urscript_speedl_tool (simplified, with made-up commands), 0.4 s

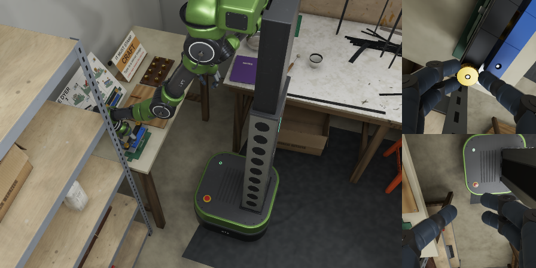R -15 1318 1243, 0 100 0, 95 0 -32, 27, tips 0 -22 146, 12 21 147, -12 22 146. L -421 1495 1027, 0 100 0, 100 0 6, 19, tips 0 19 146, 12 -18 147, -12 -17 147. Base. Camera 2369, -3 81 58, 100 4 0

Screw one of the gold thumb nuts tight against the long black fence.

right: speedl(in_tool([0.000, 0.000, 0.000, 0.00, 0.00, 0.00]), a=5)
right: rq_move(201)
right: set_thumb([0.000, 0.000, 0.000])
right: set_index([0.000, 0.000, 0.000])
right: set_middle([0.000, 0.000, 0.000])
left: speedl(in_tool([0.000, 0.000, 0.000, 0.00, 0.00, 0.41]), a=5)
left: rq_move(254)
left: set_thumb([0.000, -0.071, -0.034])
left: set_index([0.000, 0.044, -0.022])
left: set_middle([0.000, 0.041, -0.025])
set_base([0.000, 0.000, 0.000])
